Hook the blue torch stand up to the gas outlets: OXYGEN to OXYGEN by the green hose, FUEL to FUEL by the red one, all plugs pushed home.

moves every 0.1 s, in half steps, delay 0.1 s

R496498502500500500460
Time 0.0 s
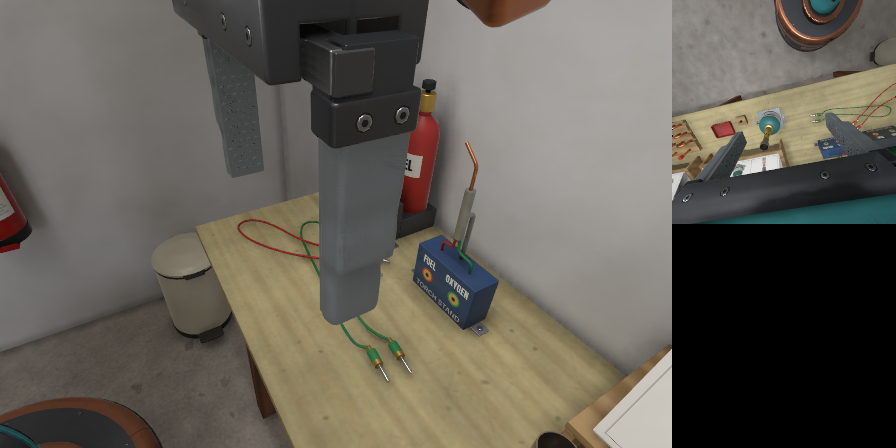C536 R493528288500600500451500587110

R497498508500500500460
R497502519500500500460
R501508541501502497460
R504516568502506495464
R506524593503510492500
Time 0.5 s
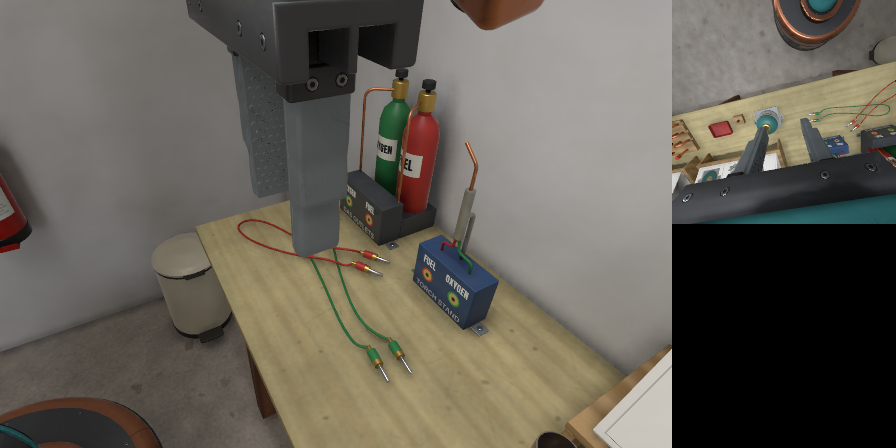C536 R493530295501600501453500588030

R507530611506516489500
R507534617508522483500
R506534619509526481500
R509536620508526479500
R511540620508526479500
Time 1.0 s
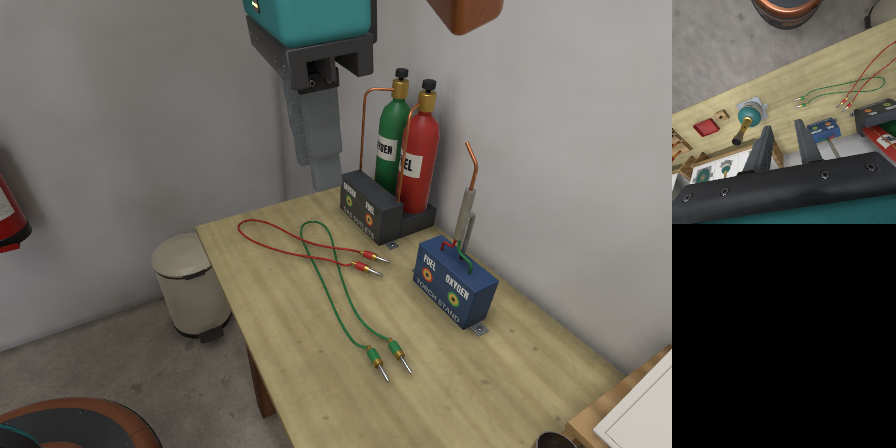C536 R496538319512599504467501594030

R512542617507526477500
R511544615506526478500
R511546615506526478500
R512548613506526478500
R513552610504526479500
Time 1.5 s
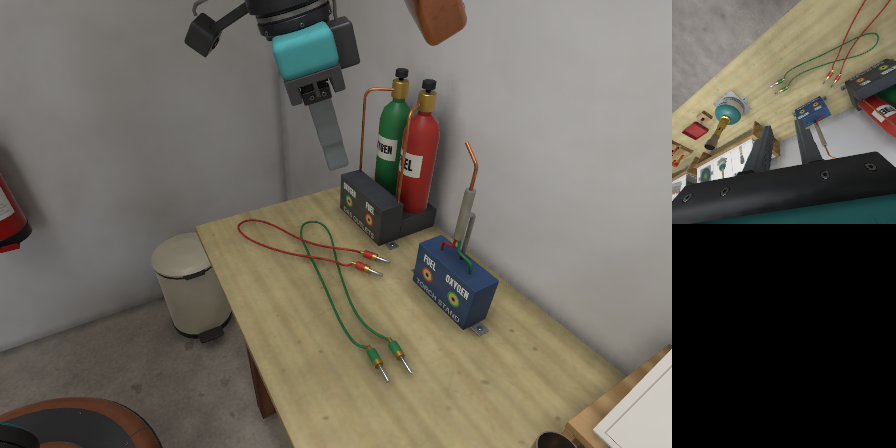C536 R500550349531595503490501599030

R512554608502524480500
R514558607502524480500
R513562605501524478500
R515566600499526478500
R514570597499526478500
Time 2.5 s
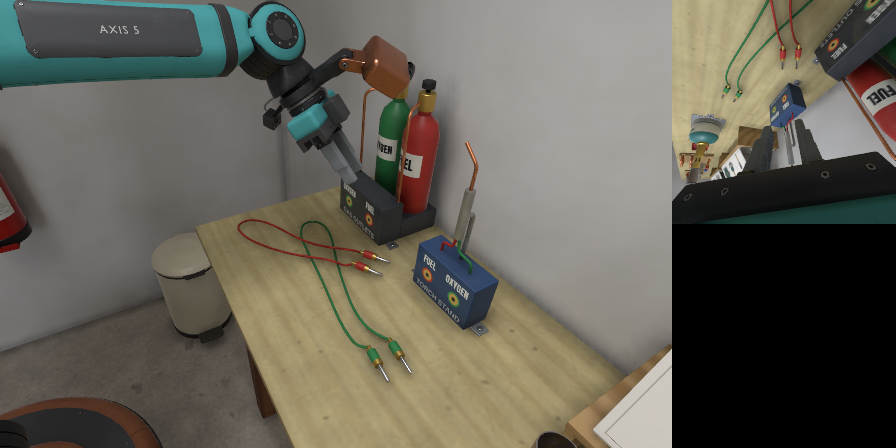C536 R508584394557580481531500595030

R518598556494524481500
R517604545493522484500
R520610535494518487500
R519608524496512491500
R519600514
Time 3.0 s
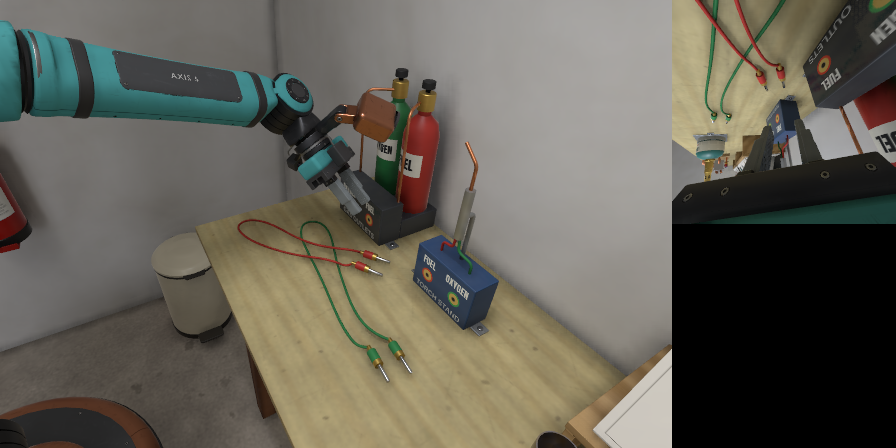C536 R512606404562572468546500589030

R513578505
R508554499500500500500
R504530498
hold
hold
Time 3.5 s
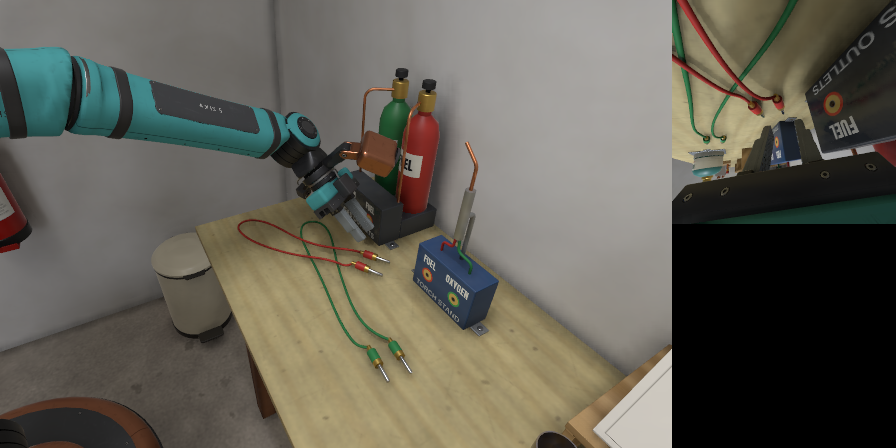C536 R515622406563570467547500588030

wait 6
R498496496
R498494496
hold
hold
hold
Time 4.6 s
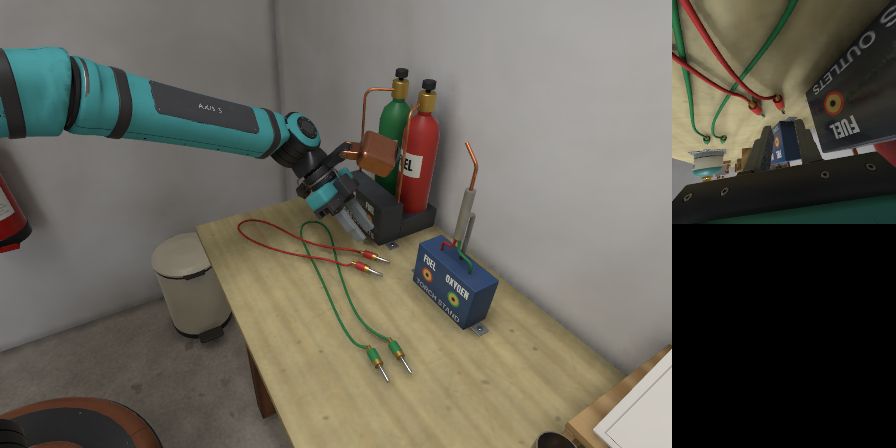C536 R515621405563571467547500588030

R504506494
R510518489
R516540486
R516554486500498500500
R509552492
R502536495
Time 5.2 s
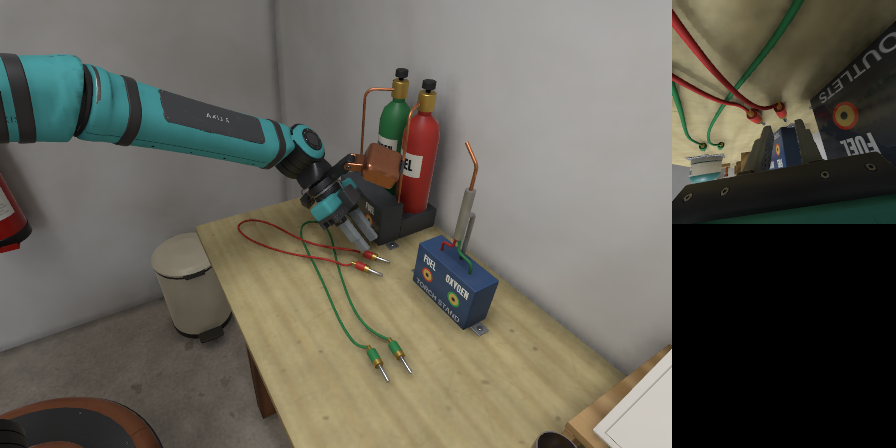C536 R518629403563571467546500589030

R497516497
R497504499
hold
hold
R499496498500500500470
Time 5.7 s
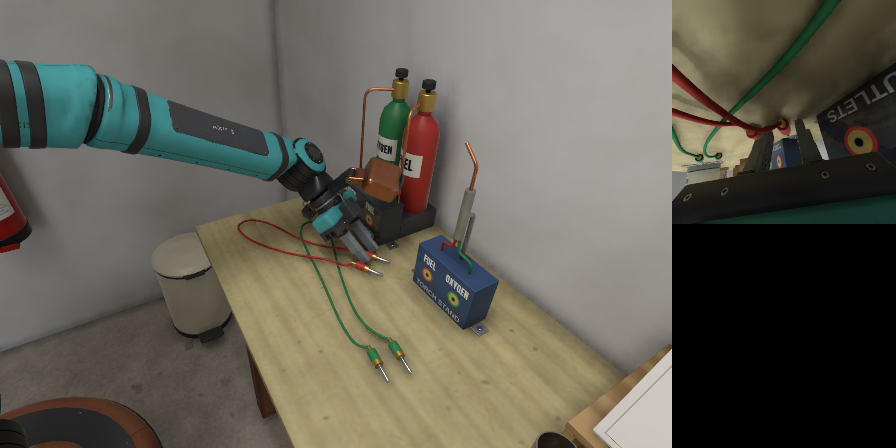C536 R518633403563571467546500589030

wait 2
R499496498
hold
R499494498
R494488496
R487480495500496500500
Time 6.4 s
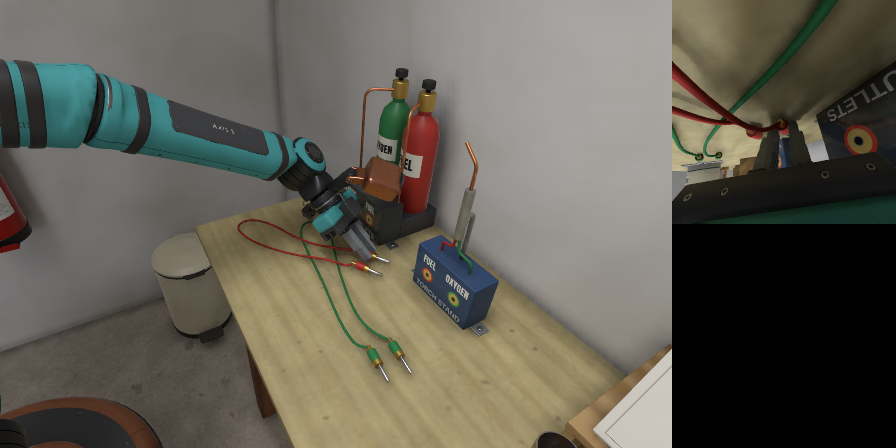C536 R518632403563571467546500589014

R480472494500482500500
R478468494500468500500
R476468495503460501500
R475470498503458501500
R475474502502458499500
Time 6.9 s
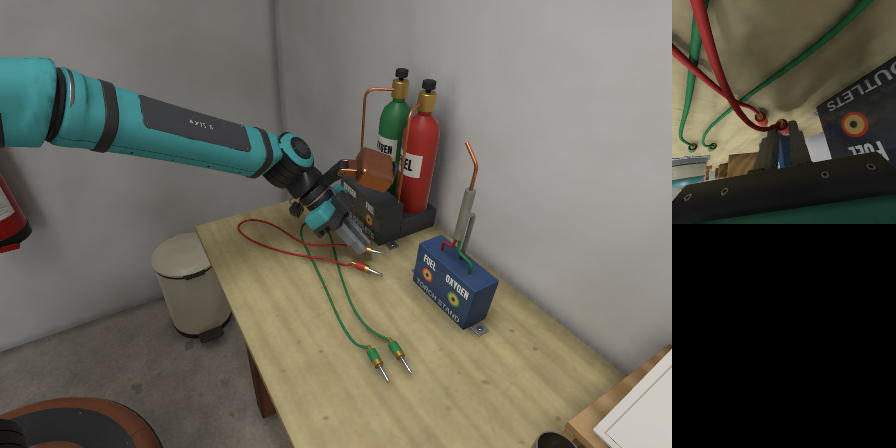C536 R513626402568571480527500596014

R474478505502458499500
R472482510500458500500
R471486515500458500500
R471492519500458500500
R473498523503458501500
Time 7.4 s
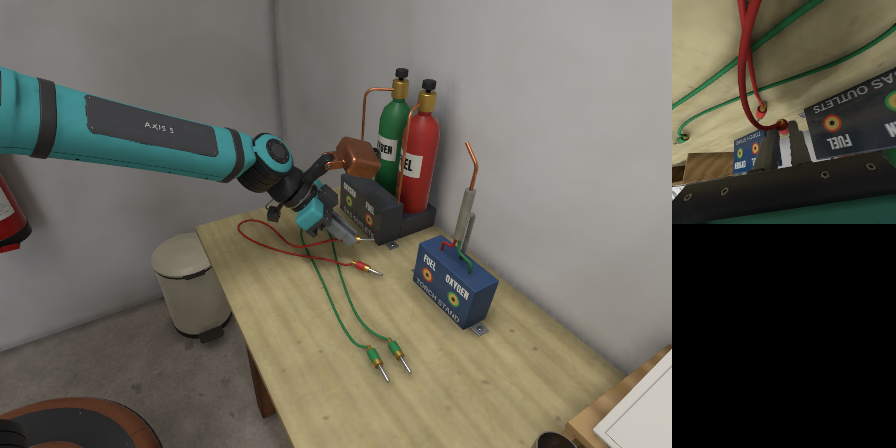C536 R508623404571571502497501600014

R474500525503458501500
R477502527503458501500
R485504531501458502500
R495504533501462502500
R506502528502472499500
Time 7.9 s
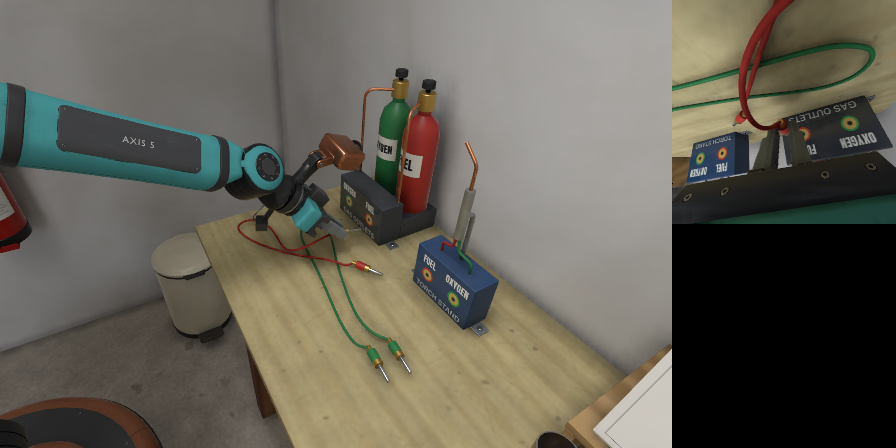C536 R503623411565571526463500593014

R513502520502484499500
R511502510
R506500504
hold
hold
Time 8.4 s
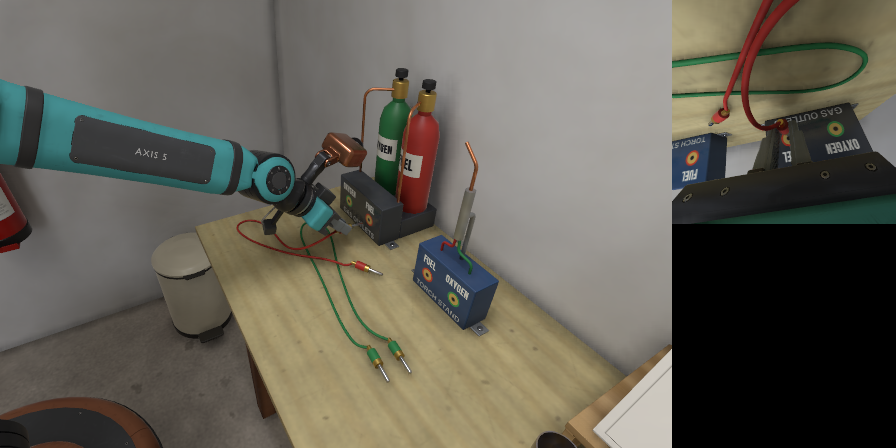C536 R505624415561571535451500587014

hold
hold
hold
R509496505500498500500
R519494509
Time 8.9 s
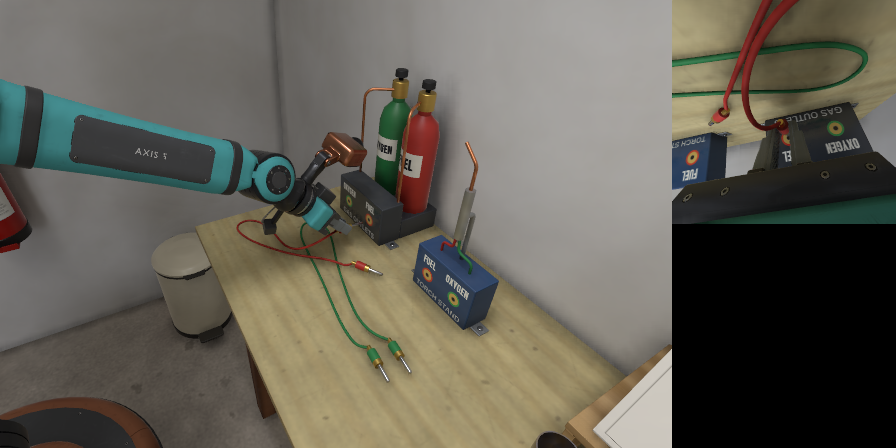C536 R505624415561571535451500587014

R525494513
R525496513
R523498514
R523496514500500500500
R523496514
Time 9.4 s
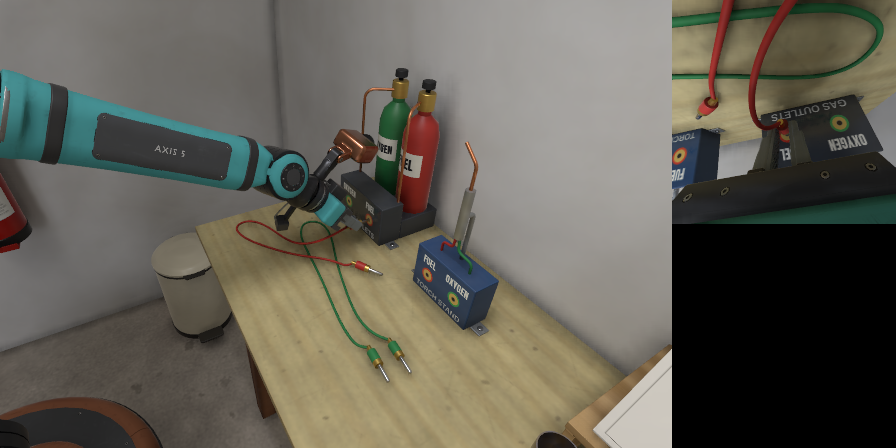C536 R511624418561571535451500587014

R522498515
R520498511
R518498512
R516498511
R512498508
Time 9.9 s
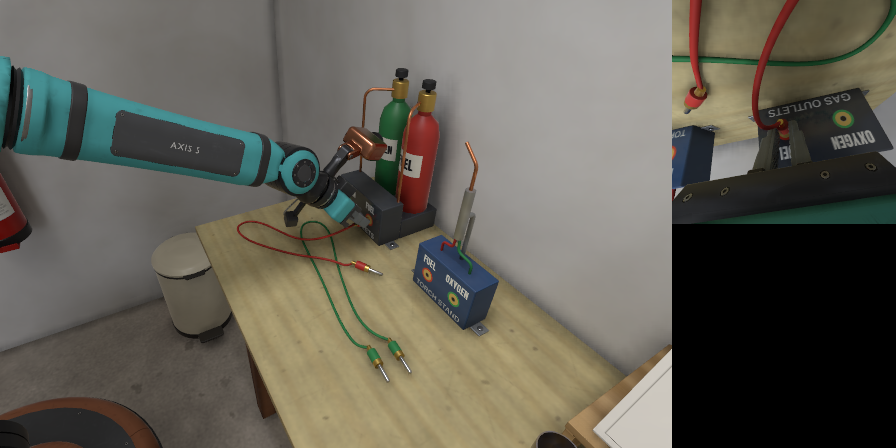C536 R515624421560572535451500587014

hold
hold
R501498502
R494498496
R492498497
hold
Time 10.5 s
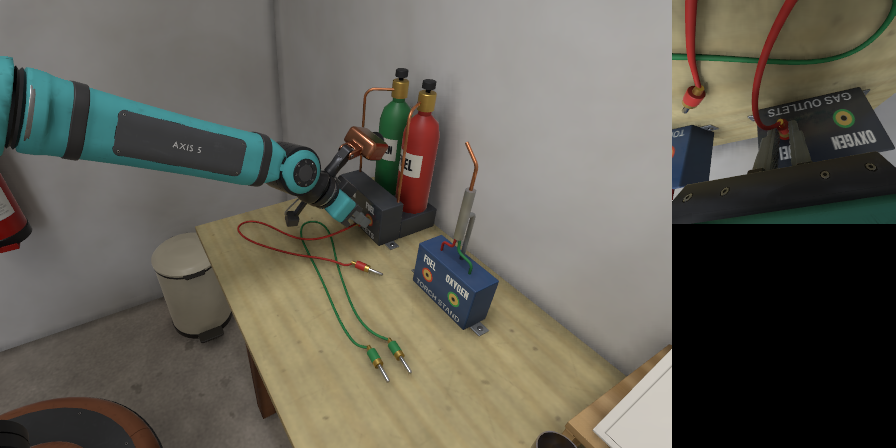C536 R515624421561571535451500587014

hold
hold
R495496498500500500515
hold
hold
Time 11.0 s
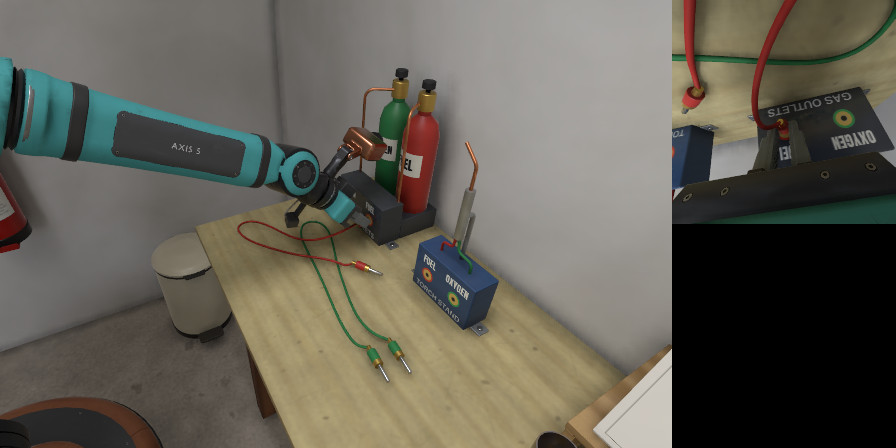C536 R515624421561571535451500587018

hold
R494492496
R487484490501502502500
R478474485501514502500
R474470481498528501500
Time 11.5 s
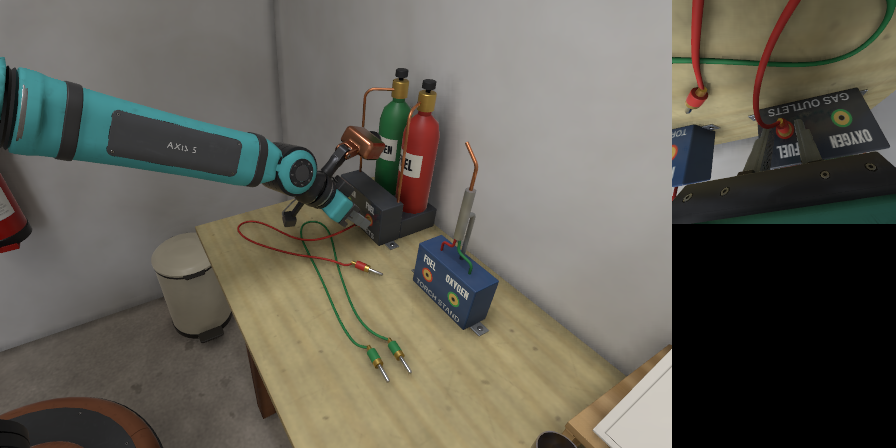C536 R513622419561571535452499587029

R475470478497538499500
R478470475499542498500
R482474473499544498500
R482478469500544500500
R485484465500544500500
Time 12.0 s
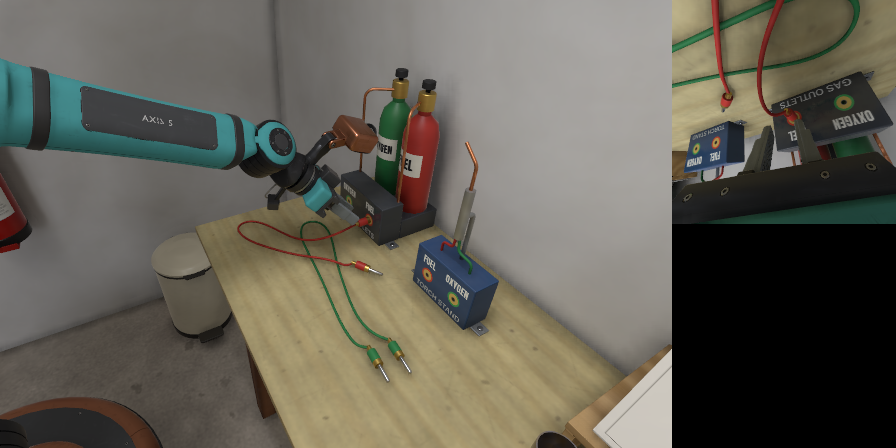C536 R508616414569571514481500598029

R489490459500544500500
R495498459497544499500
R501504458498544501500
R507510460498544501500
R509512461498544501500
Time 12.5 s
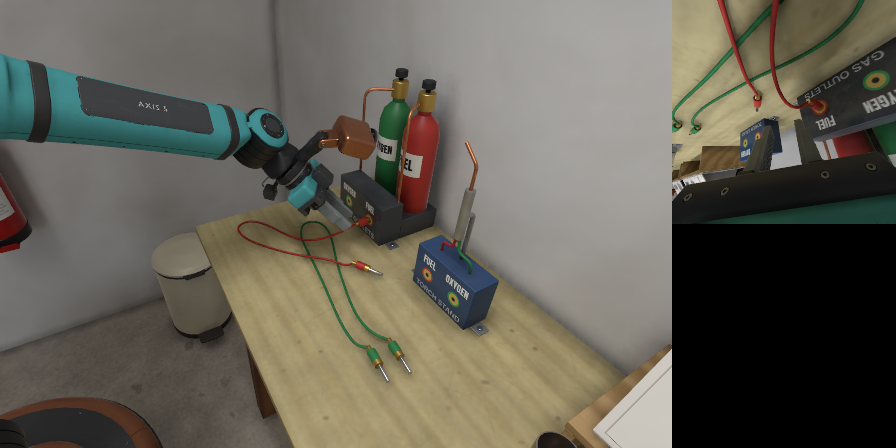C536 R506615406570571491513500599029

R510516463497544499500
R513520464498542501500
R512520468500530500500
R512518473500518500500
R507510482
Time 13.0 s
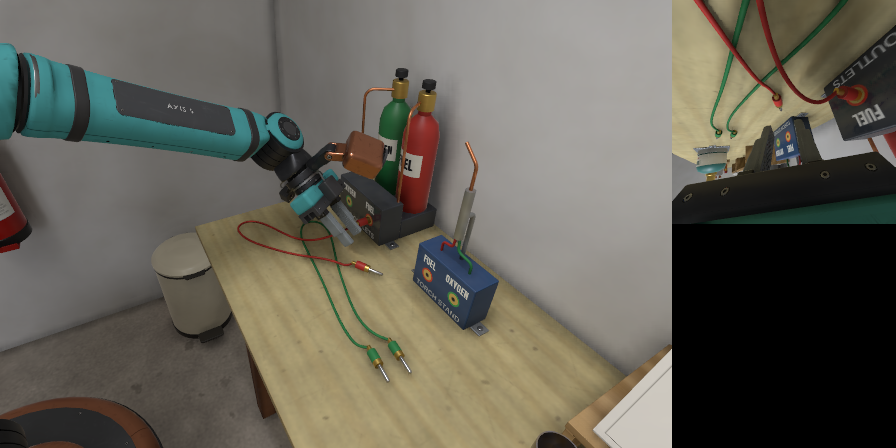C536 R509619397563571468545500589029

R502504490498502501500
hold
hold
hold
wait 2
R507506497
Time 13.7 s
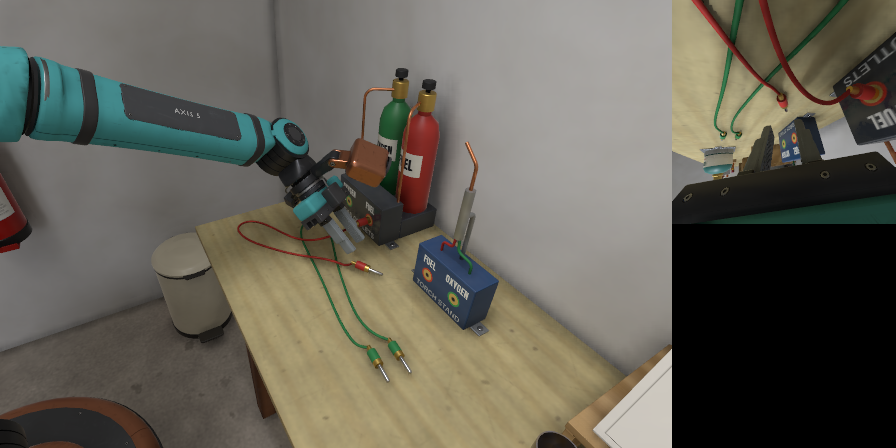C536 R510621396562571466547501588029

R515520495
R519542494
R519556494502498499500
R513552494
R505538496
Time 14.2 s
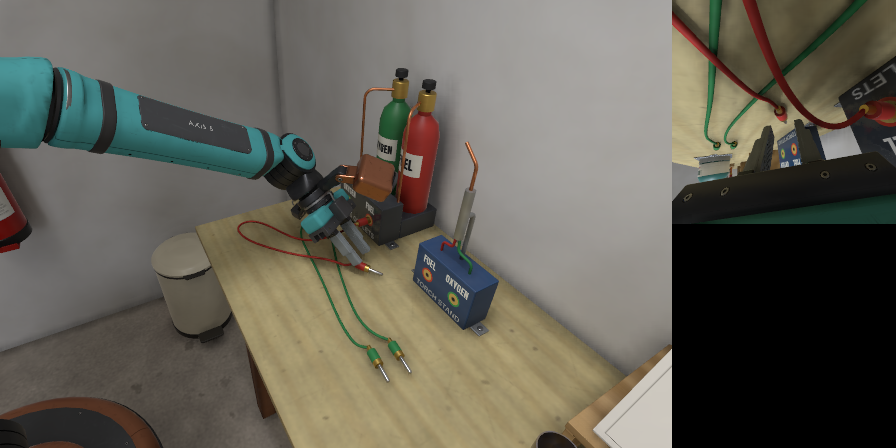C536 R514630395562571467546500589029

R499518498
hold
hold
hold
R499496498500500500470
hold
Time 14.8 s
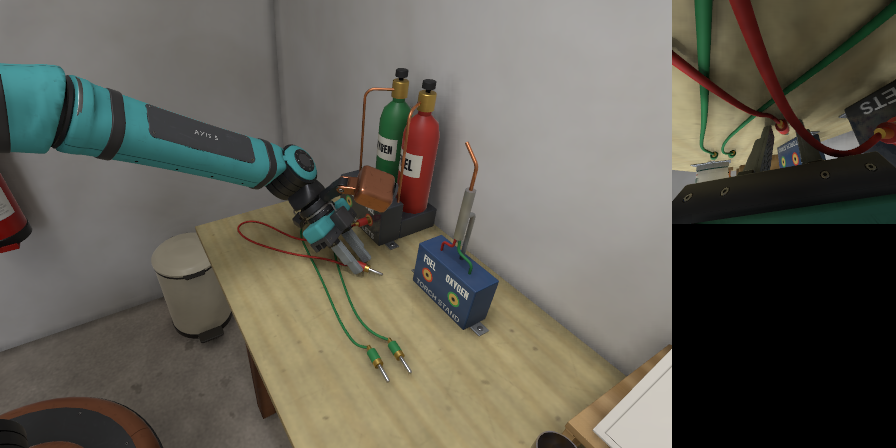C536 R514633395562571468546500589029

hold
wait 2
R499494498
R498484496
R499472494498496501500
R503460488494484501500
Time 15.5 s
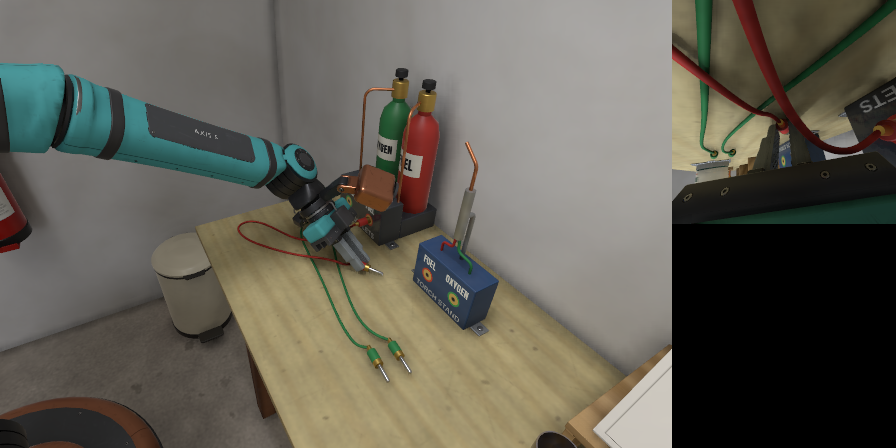C536 R514631394562571468546500589014

R505454482490470502500
R508454474488460503500
R509462470486458504500
R512474462486458504500
R510484458486458502500
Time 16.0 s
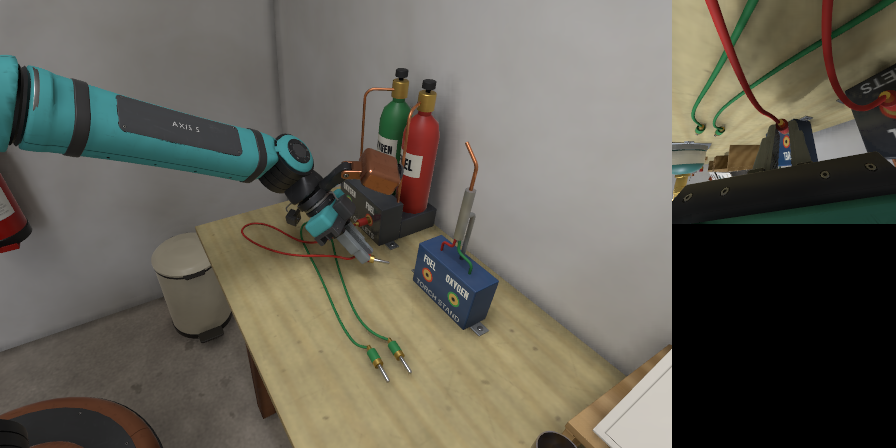C536 R516622389568570478521510597014

R510492454487458499500
R509496455487458499500
R509502455487458499500
R511504456486458497500
R516506456485458496500
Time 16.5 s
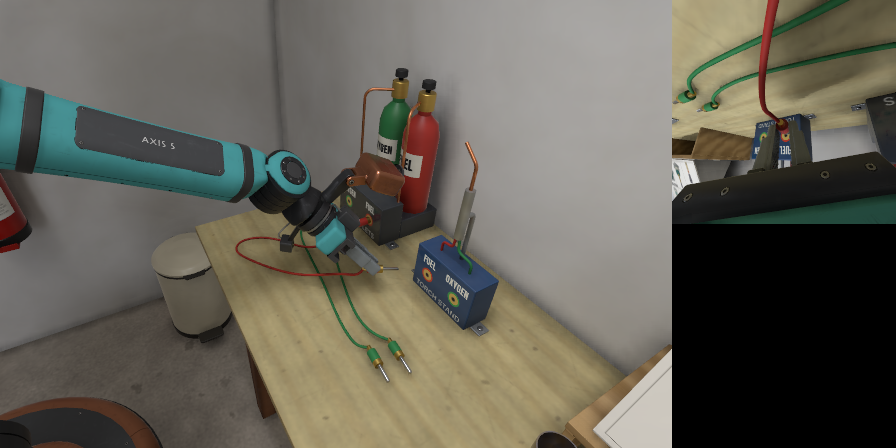C536 R518622380572569493490521597014

R522506460485458496500
R529508467487458495500
R537508479489460494500
R536506493491472495500
R532504503495486498500
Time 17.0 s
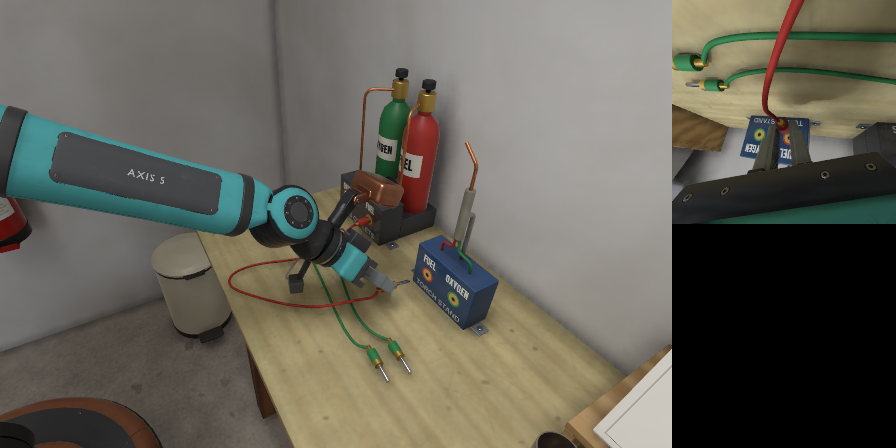C536 R524624372574567510459532585014

R518500505
R508498503500498500500
hold
hold
hold
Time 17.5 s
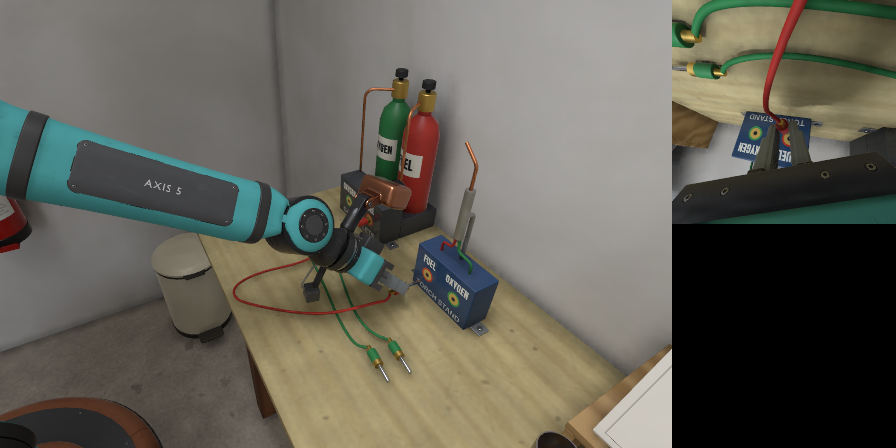C536 R529625372573566514454534582014

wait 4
R496496502
hold
hold
hold
R510494507502498495500
R519490514503494492500
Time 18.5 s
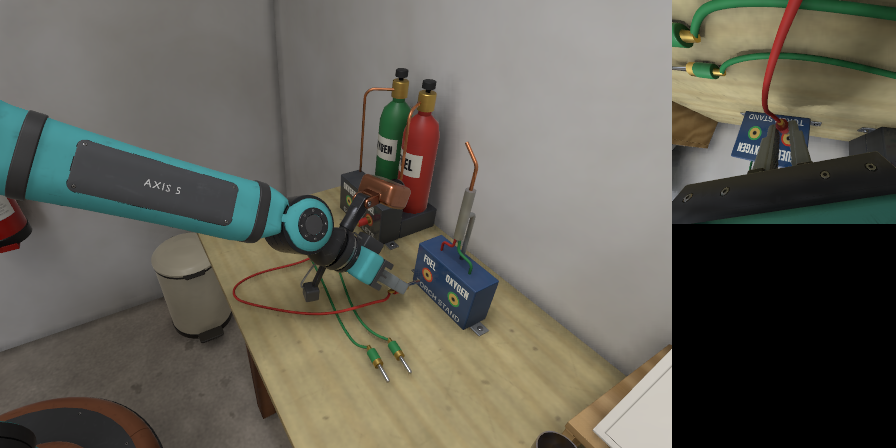C536 R528625373573567514454534582014

R528492518504494494500
R527494517
R524498516
R522496516
R522498515
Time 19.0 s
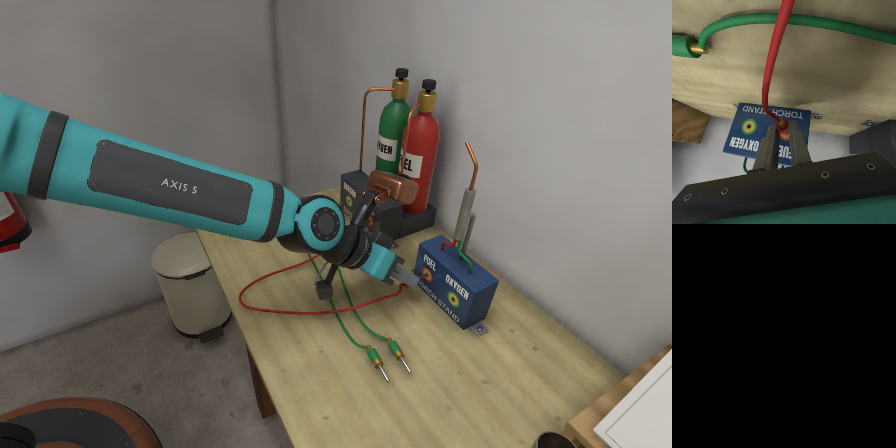C536 R535624376575564517453534581014

R522498515
R519498514
R519498514
R516498511
R510498509
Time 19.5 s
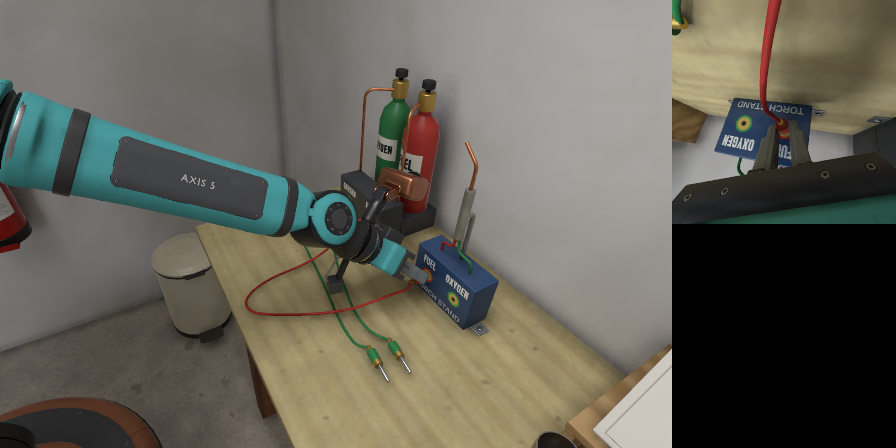C536 R539624379575564516453535581014

hold
hold
R501498502
R495498498
R492498497
hold
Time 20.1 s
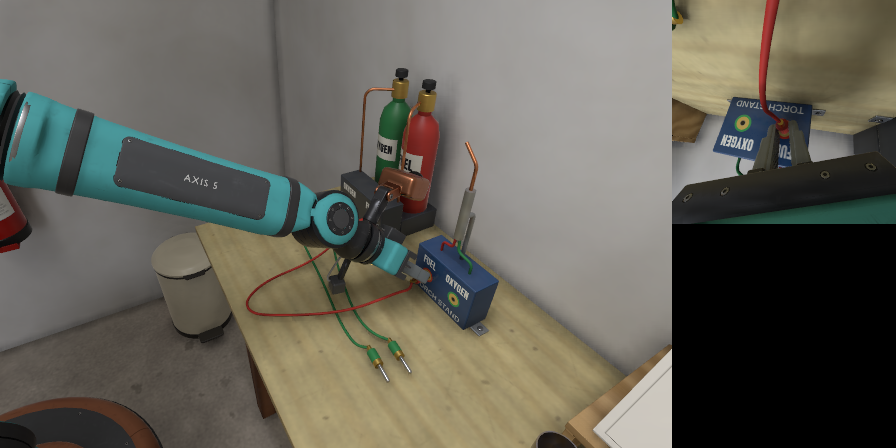C536 R539624379575564517453535581014

hold
R494496501500500500515
hold
hold
hold
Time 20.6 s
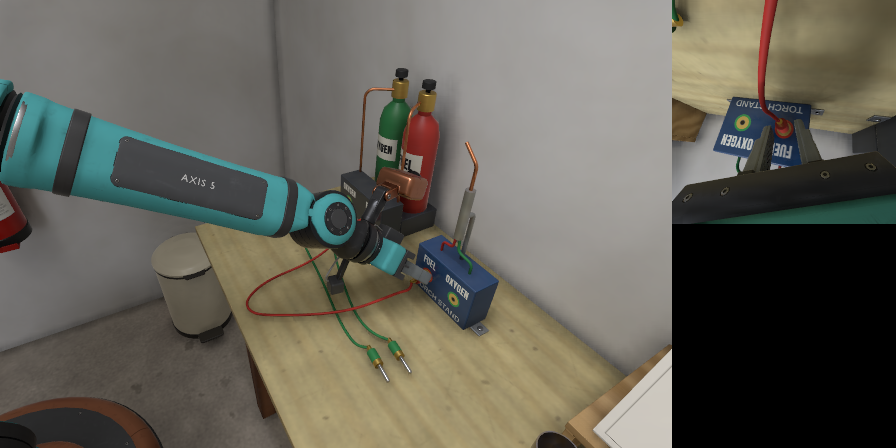C536 R538623379575563517453535581029

R492492497
R483486496500504500500
R473476492503516501500
R468472492505528502500
R469472489508538503500
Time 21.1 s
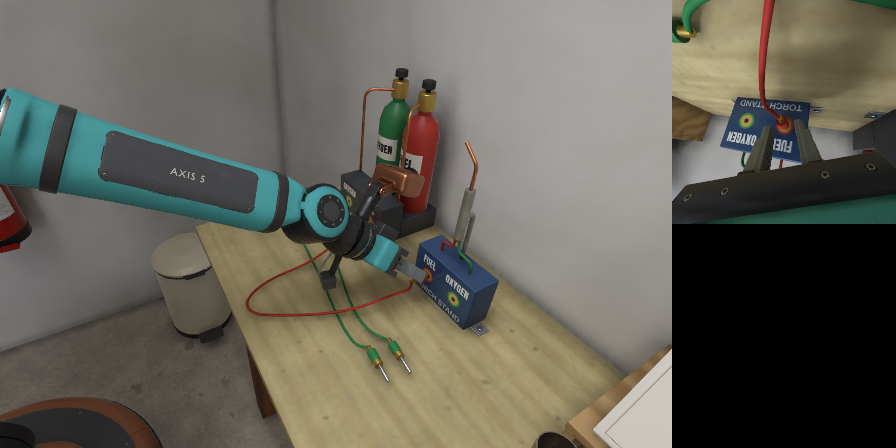C536 R535621378576564513458533584029

R474474490508542503500
R475476487508542503500
R475480487508542503500
R474480485508542503500
R474482485508542503500
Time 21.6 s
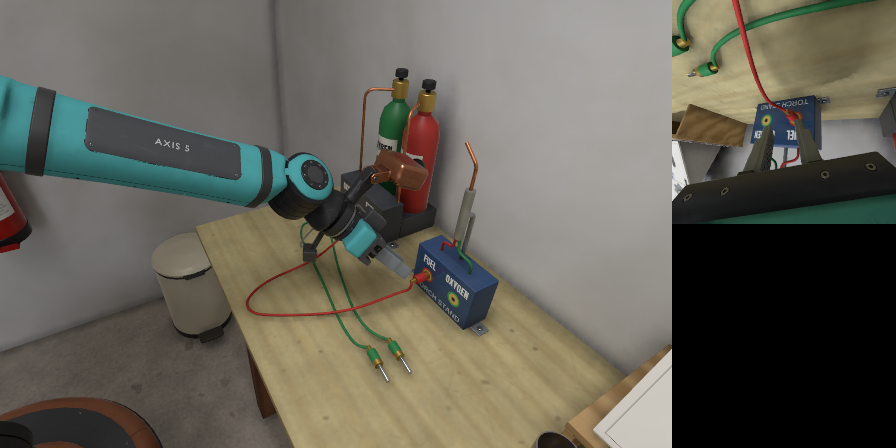C536 R529616375575566492487526596029

R473482483507544501500
R474484481509544500500
R475488478509544500500
R477492473509542500500
R481496471506542499500
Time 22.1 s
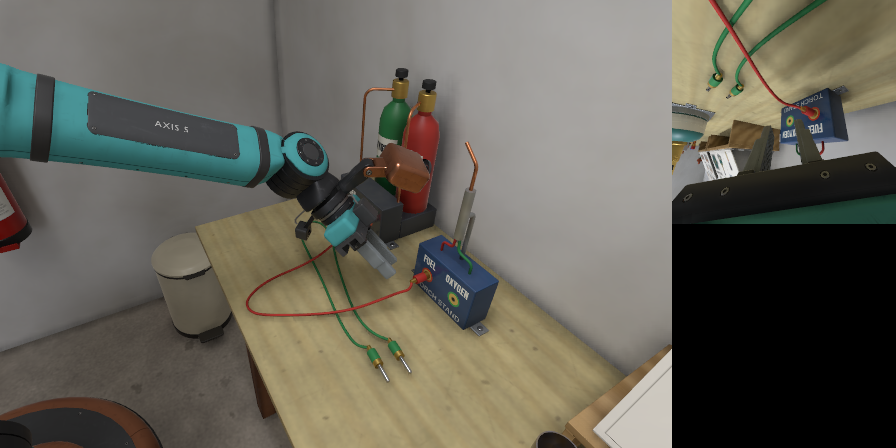C536 R522613370567568470525518595029

R486502469505542498500
R490506467507542497500
R492510466507544497500
R494510467507544497500
R497512469507544497500
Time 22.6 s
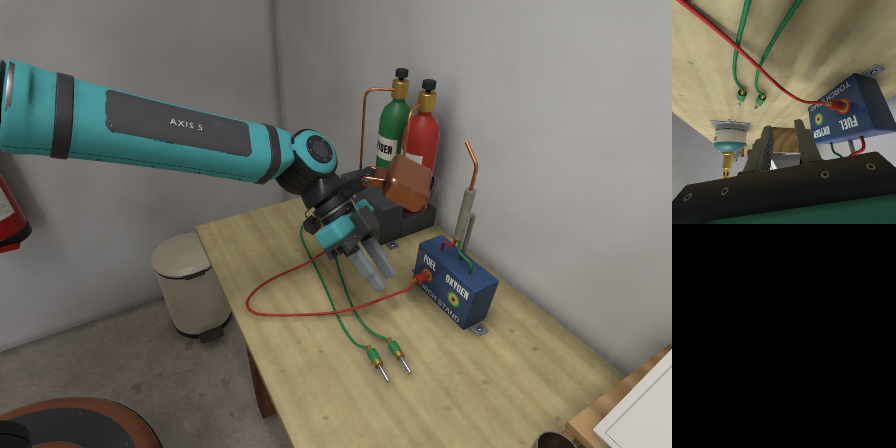C536 R520614363555569453557511582029

R500512470507542497500
R501512467507542495500
R503512468507542495500
R503512468504542494500
R503514468504542494500
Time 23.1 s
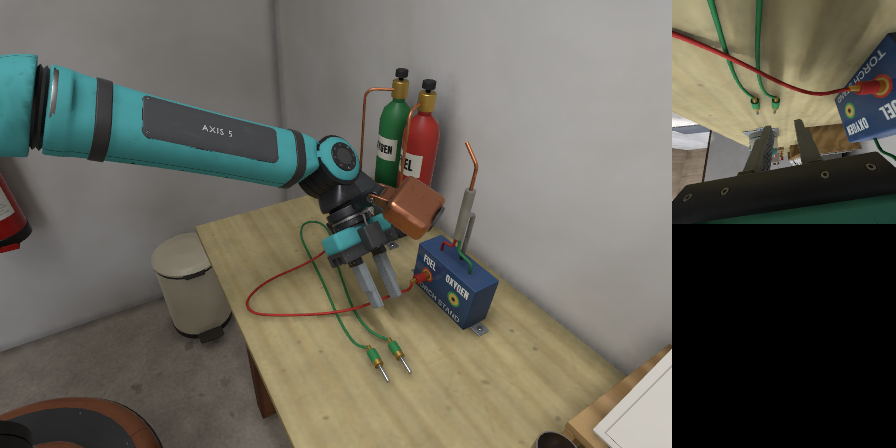C536 R521617356541571442579504561029

R505514467504540494500
R507512466503530497500
R506512469501516497500
R503506481
hold
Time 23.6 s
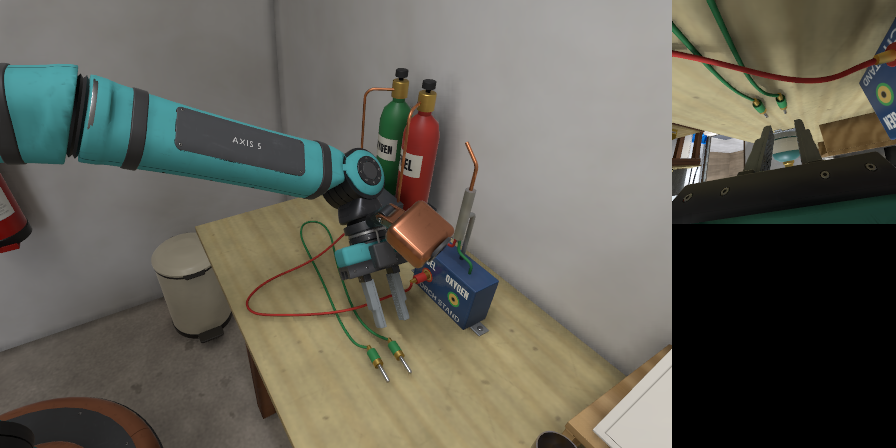C536 R522621349529571435592500540029

R499498498500500500500
hold
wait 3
R504506494
R508518488
R510540483
